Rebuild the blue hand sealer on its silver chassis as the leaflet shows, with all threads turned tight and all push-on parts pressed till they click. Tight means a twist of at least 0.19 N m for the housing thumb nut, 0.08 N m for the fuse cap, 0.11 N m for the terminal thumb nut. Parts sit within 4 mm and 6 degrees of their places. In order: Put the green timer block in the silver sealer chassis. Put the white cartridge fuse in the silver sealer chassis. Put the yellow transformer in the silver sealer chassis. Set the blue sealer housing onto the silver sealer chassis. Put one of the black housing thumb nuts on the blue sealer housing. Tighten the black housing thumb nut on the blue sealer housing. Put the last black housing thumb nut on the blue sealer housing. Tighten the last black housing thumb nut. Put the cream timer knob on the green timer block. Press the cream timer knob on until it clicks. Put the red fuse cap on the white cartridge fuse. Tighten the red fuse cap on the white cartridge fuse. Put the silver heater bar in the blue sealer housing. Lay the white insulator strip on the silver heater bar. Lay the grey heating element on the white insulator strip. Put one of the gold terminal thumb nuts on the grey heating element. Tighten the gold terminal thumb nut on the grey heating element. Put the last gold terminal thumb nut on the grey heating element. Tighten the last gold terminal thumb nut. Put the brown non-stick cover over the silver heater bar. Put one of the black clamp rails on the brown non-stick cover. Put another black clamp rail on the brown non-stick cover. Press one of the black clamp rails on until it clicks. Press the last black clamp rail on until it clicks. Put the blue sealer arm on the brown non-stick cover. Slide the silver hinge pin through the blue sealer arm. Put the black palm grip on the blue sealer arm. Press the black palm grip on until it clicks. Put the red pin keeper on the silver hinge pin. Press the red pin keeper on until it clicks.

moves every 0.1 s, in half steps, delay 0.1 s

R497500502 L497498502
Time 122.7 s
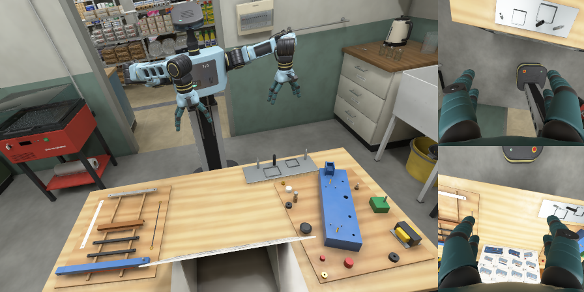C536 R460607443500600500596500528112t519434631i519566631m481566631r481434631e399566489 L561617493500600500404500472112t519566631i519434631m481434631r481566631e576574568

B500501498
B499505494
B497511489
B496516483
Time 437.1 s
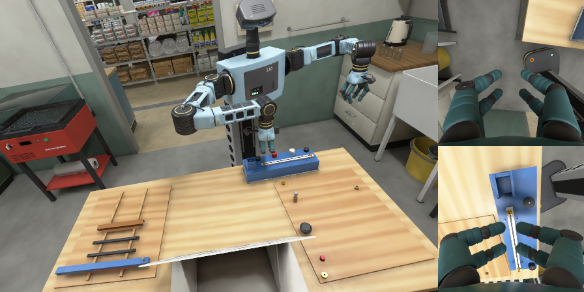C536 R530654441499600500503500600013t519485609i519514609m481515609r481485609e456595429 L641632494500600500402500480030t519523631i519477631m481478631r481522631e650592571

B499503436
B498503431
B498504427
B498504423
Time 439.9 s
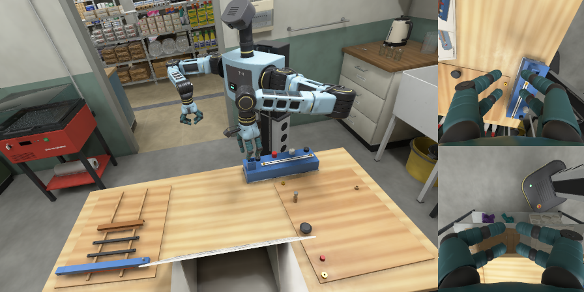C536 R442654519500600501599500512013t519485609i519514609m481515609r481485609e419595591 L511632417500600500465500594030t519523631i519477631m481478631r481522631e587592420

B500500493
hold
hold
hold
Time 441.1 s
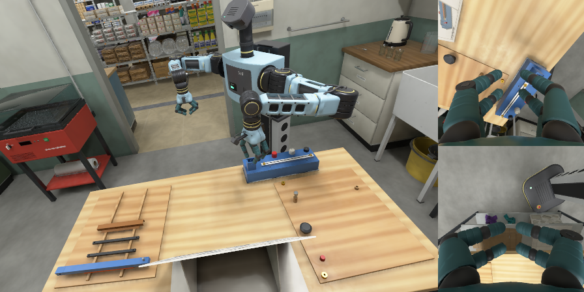C536 R436640527500600500599500511013t519485609i519514609m481515609r481485609e422592601 L518635413502600503439499579028t519522631i519478631m481478631r481521631e590593422

R434430585 L581530464507418492500
R428452594 L579530463508416494500
R422478599502502499500 L578530461508416494500e543510540
R422496599 L576530458508416497500e542510539
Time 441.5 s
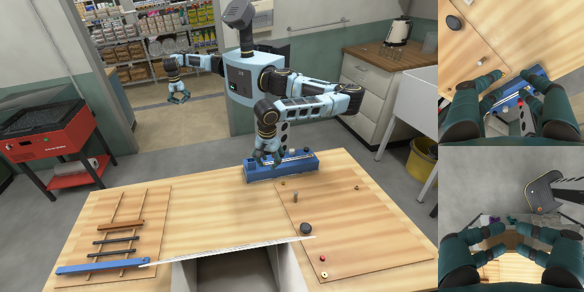C536 R426629540500600499600500510013t519485609i519514609m481515609r481485609e429590613 L530640407503600508411499545028t519522631i519478631m481478631r481521631e599594428

R430510590 L572530453508418497500e533512533
R442514576501502502500 L570530447508418497500
R458512557 L567530442509418498500
R472510539 L564532439507416500500
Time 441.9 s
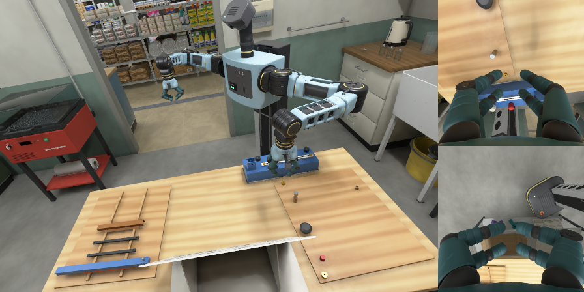C536 R415630553501600499600499509013t519485609i519514609m481515609r481485609e436591624 L541645400500599514400500502028t519522631i519478631m481478631r481521631e605596433

R484506522 L562532436508416501500
L561532434507416502500
L558530431507418502500e506504508
L553530430505416504500e501506502
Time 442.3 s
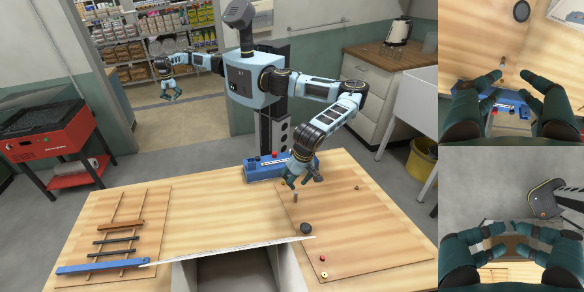C536 R412631557500600500600500508013t519485609i519514609m481515609r481485609e439592627 L550650389492598517409500458028t519522631i519478631m481478631r481521631e607596436

L545530426506418505500e494510495
L538530424505416506500
L531530421505416506500
L527532420502416506500
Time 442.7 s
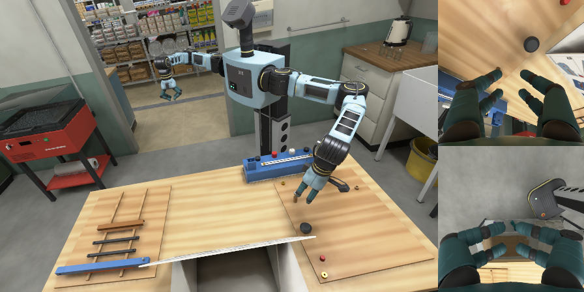C536 R412631557500600500600500508013t519485609i519514609m481515609r481485609e439592627 L557655378482597516437501422028t519522631i519478631m481478631r481521631e606597435

L522530416502416506500
L519530416500416507500
L515530416499416508500
L509530416499416508500
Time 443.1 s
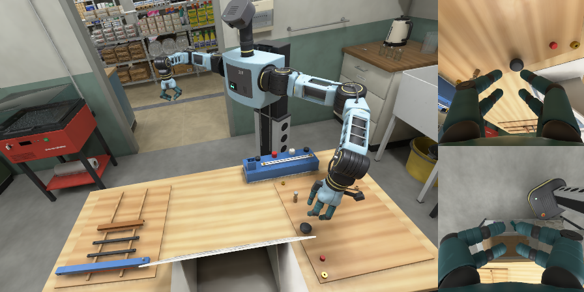C536 R412632556500600500600500508013t519485609i519514609m481515609r481485609e439591627 L560660365473596508477501403028t519522631i519478631m481478631r481521631e603597432

L503530418497416510500e471504472
L495530416496416508500e467506473
L489530418494416509500
L483528418493416508500
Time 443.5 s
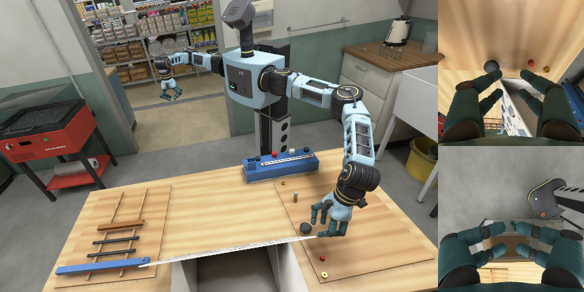C536 R412631557500600500600500508013t519485609i519514609m481515609r481485609e439592627 L561665351468595494522501402028t519522631i519478631m481478631r481521631e598597427

L480528417493416508500
L479528418493418508500
L479530418492418506500
L478528421492422506500
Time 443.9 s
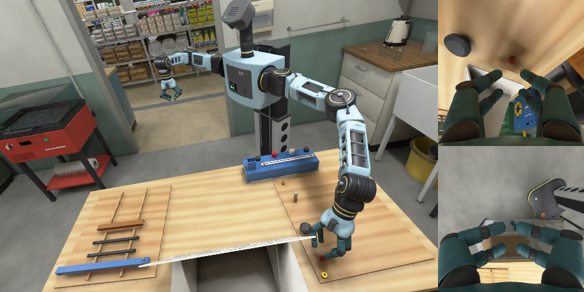C536 R412631556500600500600500508013t519485609i519514609m481515609r481485609e439592627 L559670338471593478562501422028t519522631i519478631m481478631r481521631e591597422

L478524431491430504500
L481520442492440503500
L485514456492454503500
L487510470494468502500
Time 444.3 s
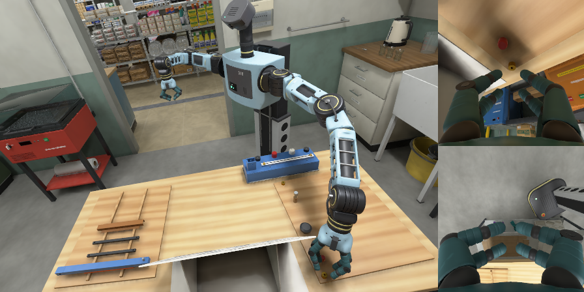C536 R412631556500600500600500508013t519485609i519514609m481515609r481485609e439592627 L556674326479592466586501450028t519522631i519478631m481478631r481521631e582598417

L492506483496482501500
hold
L499500498
hold
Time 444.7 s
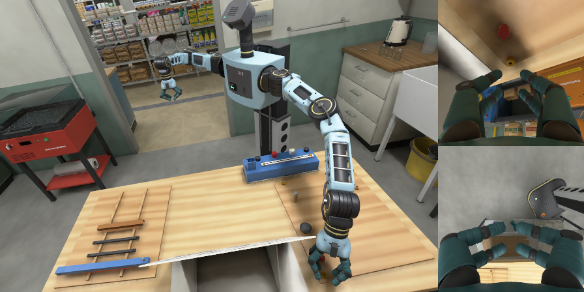C536 R412631556500600500600500508013t519485609i519514609m481515609r481485609e439592627 L555675323483591462591501459028t519522631i519478631m481478631r481521631e577599416

hold
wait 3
L498496504
hold
L498498504
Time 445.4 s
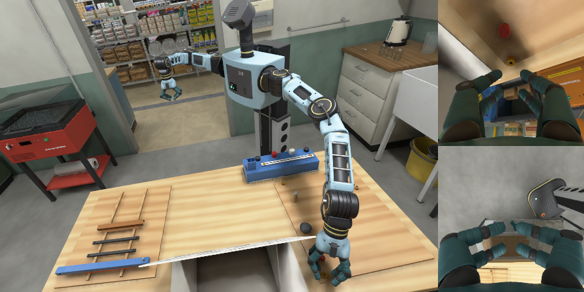C536 R412631556500600500600500508013t519485609i519514609m481515609r481485609e439592627 L555675323483591462591500459028t519522631i519478631m481478631r481521631e577599416

L500498503
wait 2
L501502502
L501508502500498500500
L501518502
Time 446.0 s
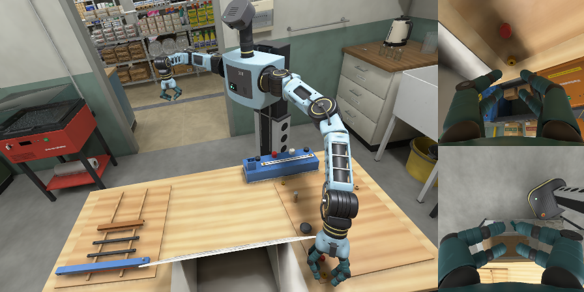C536 R412631556500600500600500508013t519485609i519514609m481515609r481485609e439592627 L555675323483591462591500459028t519522631i519478631m481478631r481521631e577599416

L501526502499498498500
L501530502
L501528502
L500524503
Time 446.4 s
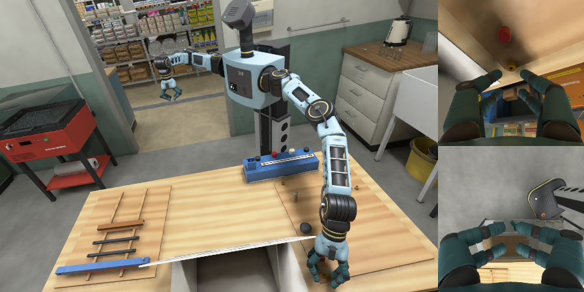C536 R412631556500600500600500508013t519485609i519514609m481515609r481485609e439592627 L555679323484591461592500460028t519522631i519478631m481478631r481521631e575601415

L500516503
hold
hold
hold
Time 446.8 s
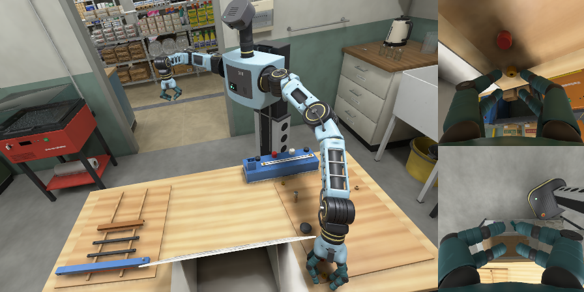C536 R412631556500600500600500508013t519485609i519514609m481515609r481485609e439592627 L555682323484591461592500460028t519522631i519478631m481478631r481521631e573602415

L501498502
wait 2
Lt500494500i500506500m500505500r500495500
hold
Lt500494500i500506500r500495500
Lt500494500i500499500m500505500r500495500
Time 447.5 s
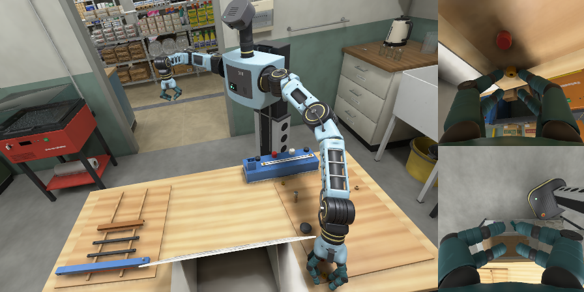C536 R412631557500600500600500508013t519485609i519514609m481515609r481485609e439592627 L555682323484591461592500460020t519518631i519482631m481482631r481518631e573602415

Lt500494500m500505500r500495500
Lt500494500r500495500
Lt500494500m500505500r500495500
Lt500494500m500505500r500495500
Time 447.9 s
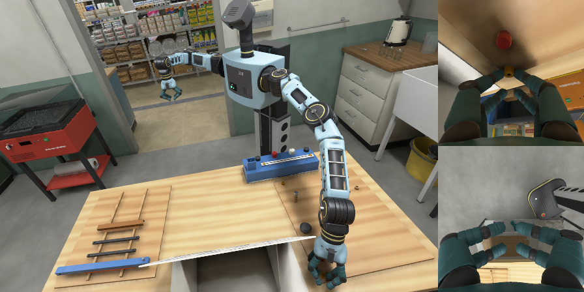C536 R412631557500600500600500508013t519485609i519514609m481515609r481485609e439592627 L555682323484591461592499460014t519511631i519481631m481487631r481513631e573602415

Lt500500499r500495500
Lm500505500r500495500
Lm500505500r500496500
Lt500499500i500502499m500501500r500499499
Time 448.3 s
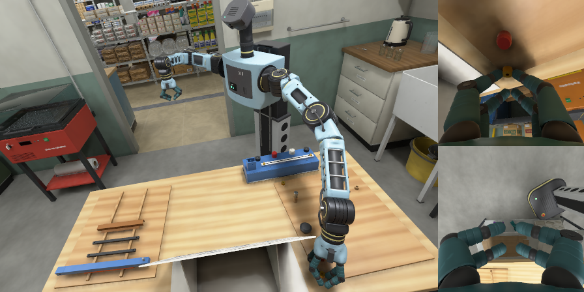C536 R412631557500600500600500508013t519485609i519514609m481515609r481485609e439592627 L555682323484591461592499460014t519509631i519480632m481492631r481507631e573602415

Lt500495498i500509497m500505497r500493496
Lt500491496i500515495m500511494r500487493
L501494502t500491496i500515495m500512493r500487493
L501490502m500512494
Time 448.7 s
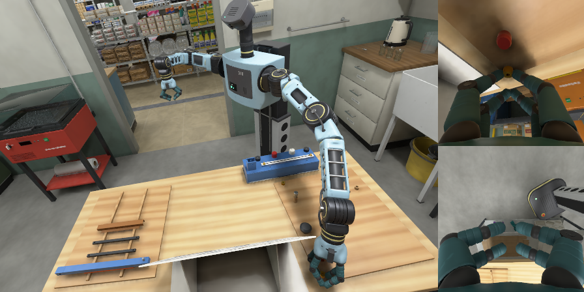C536 R412631556500600500600500508013t519485609i519514609m481515609r481485609e439592627 L555682323484591461592500460011t519508630i519482631m481493630r481505630e573602415

L500480503t500491497r500487494
L501470504t500491496i500514495m500512494
L501462504i500515495
L502456503i500515494m500513494r500487493
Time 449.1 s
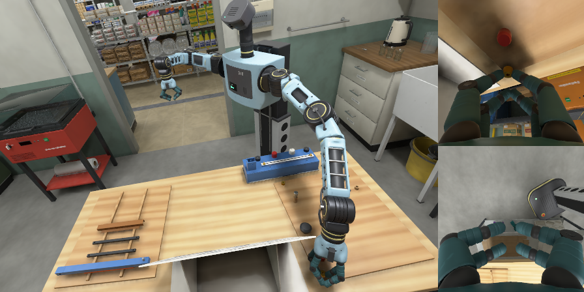C536 R412631556500600500600500508013t519485609i519514609m481515609r481485609e439592627 L554680323484591461592499460010t519508631i519482631m481494630r481505630e574601415

L500460503i500516494r500486493
L501466502t500491496m500513493
Lm500514493
L501488502
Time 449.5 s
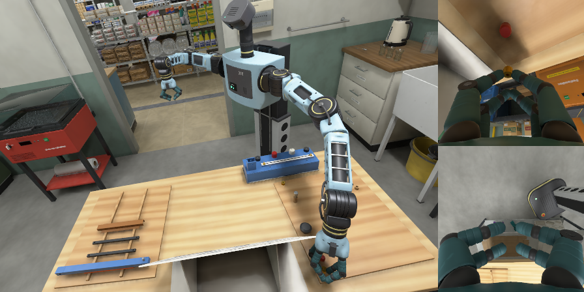C536 R412631557500600500600500508013t519485609i519514609m481515609r481485609e439592627 L555674323484591461592499460010t519508630i519482631m481494630r481505630e577599416

hold
hold
hold
hold
B495503500
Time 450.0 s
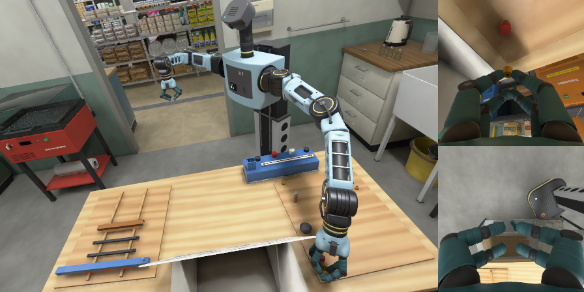C536 R412631556500600500600500508013t519485609i519514609m481515609r481485609e439592627 L555673323484591461592500460010t519508630i519482631m481494630r481505630e578598416

B487507500
R505498504 B477513500
B468519501
B459524502
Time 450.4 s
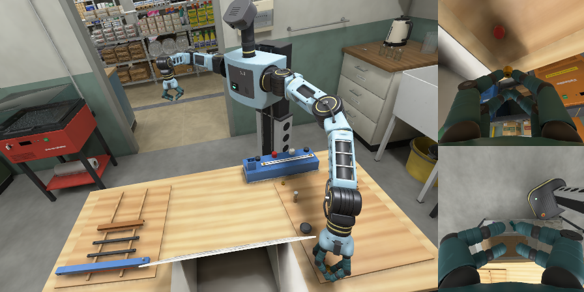C536 R416632557501600500600499508013t519485609i519514609m481515609r481485609e445592627 L559673324484591461592499460010t519508630i519482631m481494630r481505630e584598416

B452527502
B447530502
B443533502
B440535502
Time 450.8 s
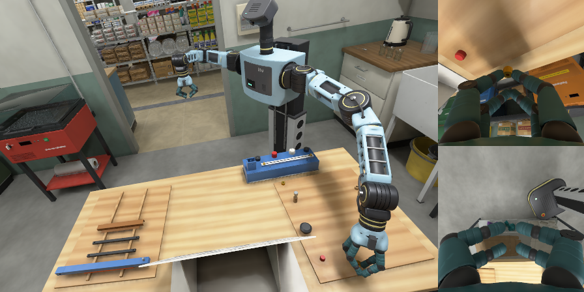C536 R439631558500600500600500509013t519485609i519514609m481515609r481485609e466592629 L583673326484591461592500461010t519508630i519482631m481494630r481505630e606598419

B438536502
B439535502
B441534502
B445531502
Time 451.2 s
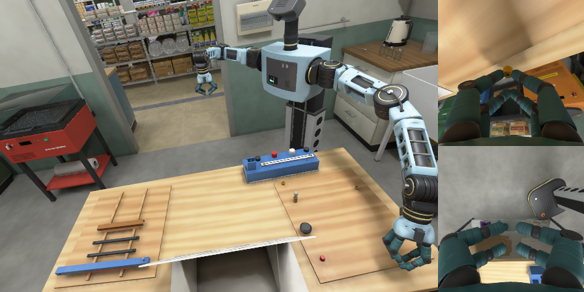C536 R468631560500600500600500509013t519485609i519514609m481515609r481485609e494592631 L613673328484591461592500461010t519508630i519482631m481494630r481505630e635598421

B450528502
B457524502
B465521502
B474516501
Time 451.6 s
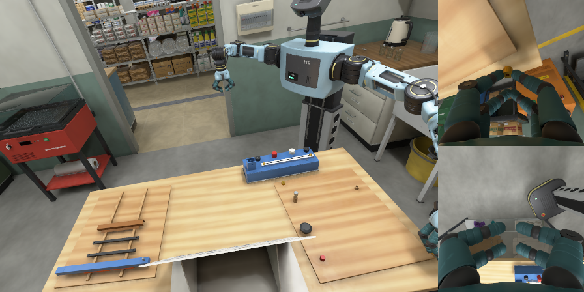C536 R492631562500600500599500510013t519485609i519514609m481515609r481485609e517592632 L638673331484591461592500462010t519508630i519482631m481494630r481505630e659598424

B483510500
hold
hold
hold
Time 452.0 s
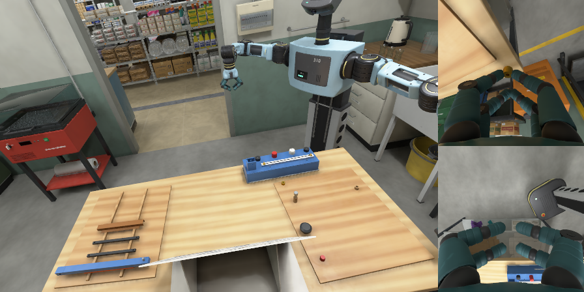C536 R501631563500600500599500510013t519485609i519514609m481515609r481485609e526592633 L648673332484591461593500462010t519508630i519482631m481494630r481505630e669598425

hold
hold
hold
hold
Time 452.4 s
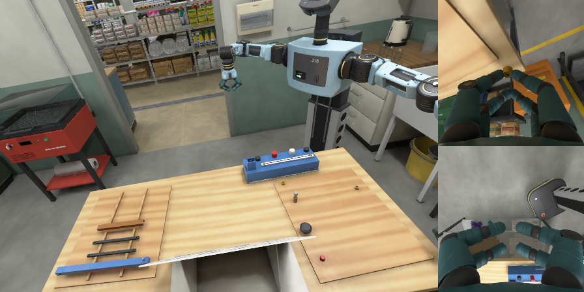C536 R500632563500600500599500510013t519485609i519514609m481515609r481485609e526592633 L647673332485591461593499462010t519508630i519482631m481494630r481505630e668598425

hold
hold
L497492510500504500500
L493486520500508500500
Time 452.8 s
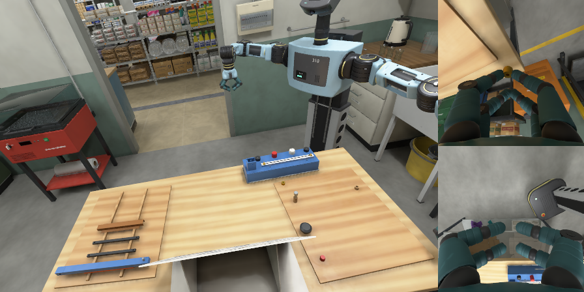C536 R500632563500600500599500510013t519485609i519514609m481515609r481485609e526592633 L647673332484591461593500462010t519508630i519482631m481494630r481505630e668598425

L485474536500516500500
L474464552500526500500
L461450572500536500500
L454438588500544500500
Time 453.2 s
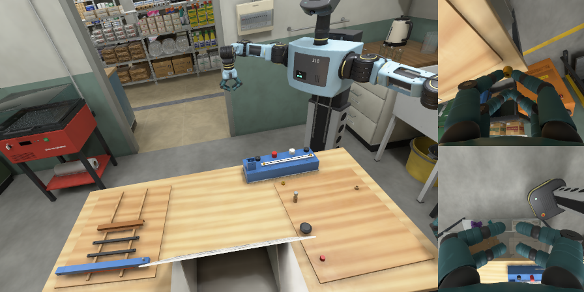C536 R500631563500600500599500510013t519485609i519514609m481515609r481485609e526592633 L645670336482591462590499456010t519508630i519482631m481494630r481505630e674597427

L446428601500550500500
L442424606501554502500
L440422610501558502500
L439426611501560502500
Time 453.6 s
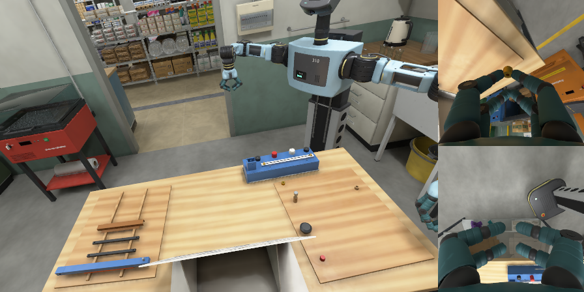C536 R500631563500600500599500510013t519485609i519514609m481515609r481485609e526592633 L637661350474591467577499436010t519508630i519482631m481494630r481505630e686597435

L438434614501560502500e537510535
L438444617501560502500
L436456621503562500500
L434468622503564500500
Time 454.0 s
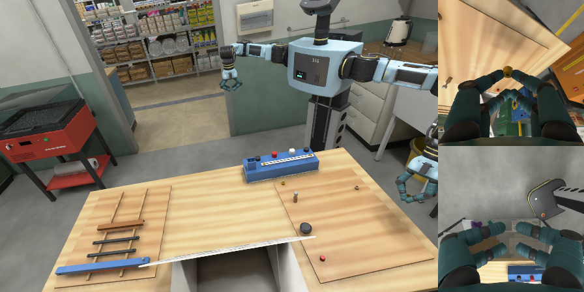C536 R500632563500600500599500510013t519485609i519514609m481515609r481485609e526592633 L627650367465591476553499415010t519508630i519482631m481494630r481505630e693597441

L431480625503566500500
L431490627503566500500e505506506
L429496629503568500500
L429500631503568500500
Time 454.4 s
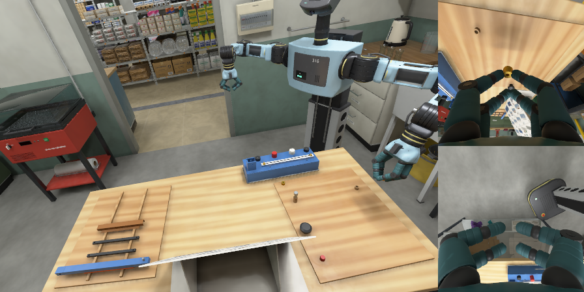C536 R500632563500600500599500510013t519485609i519514609m481515609r481485609e526592633 L616646386459591489522498403010t519508630i519482631m481494630r481505630e695598443

L429504629501568502500
L431510627503566500500
L431516625503564500500
L433524621503562500500
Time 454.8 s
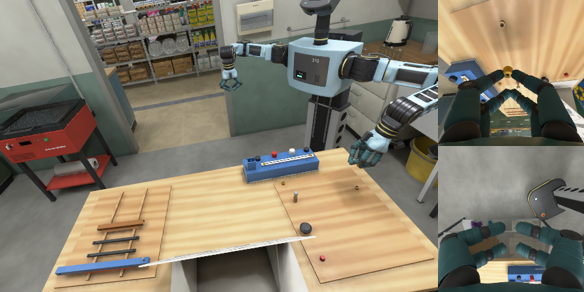C536 R500632563500600500599500510013t519485609i519514609m481515609r481485609e526592633 L605647405458591504487498401010t519508630i519482631m481494630r481505630e694598442

L435530617503560500500
L439534611501558502500
L444534608501556502500
L446534604501554502500
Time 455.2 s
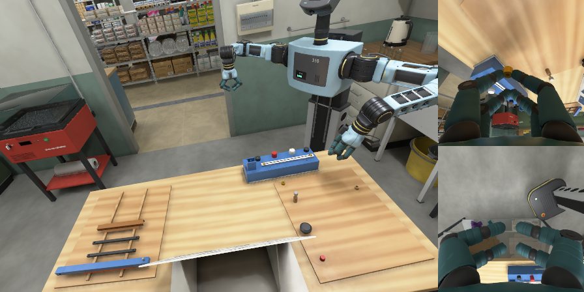C536 R500632563500600500599500510013t519485609i519514609m481515609r481485609e526592633 L595651423462591517457499410010t519508630i519482631m481494630r481505630e688596437

L448534600503550500500
L450534596503548500500
L454530585503542500500
L461524572501536502500
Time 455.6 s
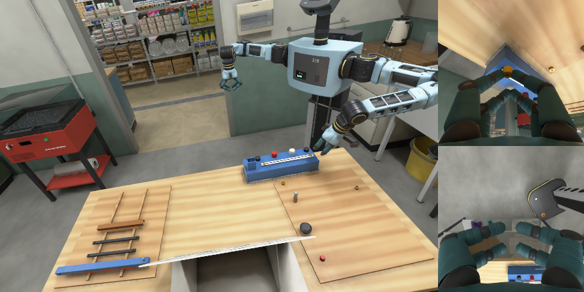C536 R500632563500600500599500510013t519485609i519514609m481515609r481485609e526592633 L586656439469591527433500425010t519508630i519482631m481494630r481505630e679595430

L471518555501528502500e448496474
L482512539501520502500e464496482
L490506523e473496488
Le486498495
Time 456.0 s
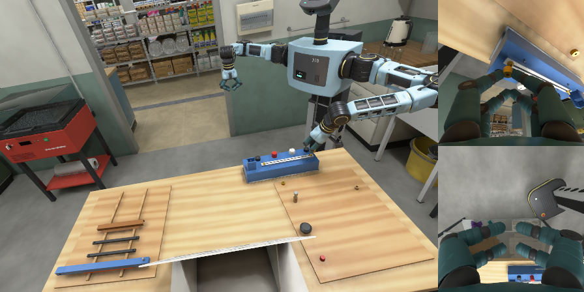C536 R500632563500600500599500510013t519485609i519514609m481515609r481485609e526592633 L581660449474591533422500438010t519508630i519482631m481494630r481505630e670595425

hold
L501500502
hold
hold
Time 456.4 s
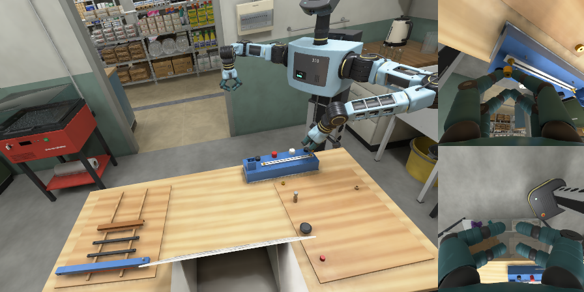C536 R500632563500600500599500510013t519485609i519514609m481515609r481485609e526592633 L580660450474590534420500440010t519508630i519482631m481494630r481505630e669595425

hold
hold
L504500499
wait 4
L500500500
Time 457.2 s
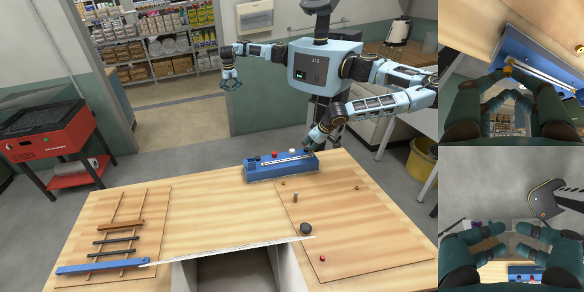C536 R500632563500600500599500510013t519485609i519514609m481515609r481485609e526592633 L580660450474590534420500440010t519508630i519482631m481494630r481505630e669595425

hold
L498502497
L495504496
L495508496
L496512498
